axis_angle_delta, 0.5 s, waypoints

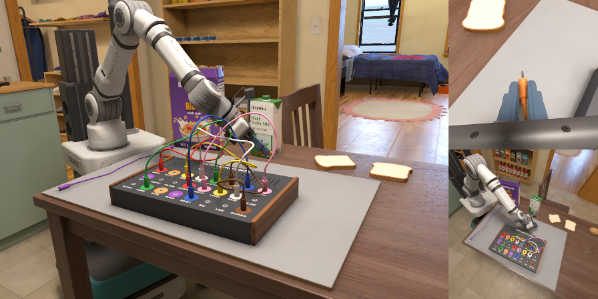R 727 185 89, 41 58 -70, 82 -57 2, 10. Base. Camera 1381 -498 392, -74 61 -30, 64 77 -3

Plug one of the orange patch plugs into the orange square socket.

position: -4.1 -6.5 8.2; rotation: -0.60 0.31 0.74 33.7; gripper: 0.0
base: 0.0 0.0 0.0
